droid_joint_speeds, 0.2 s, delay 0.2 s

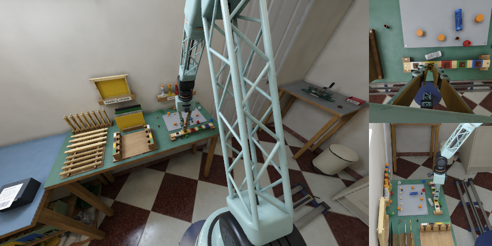R joints 7 34 117 1 28 3, 694 -76 87, 1 0 -100, -17 -99 -1, 17. Torso joints 161. Camera 58 178 710, 70 -28 -66, -37 -93 0

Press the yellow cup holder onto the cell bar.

[0.00, 0.01, -0.01, 0.00, 0.01, 0.00, 0.95, 0.000]
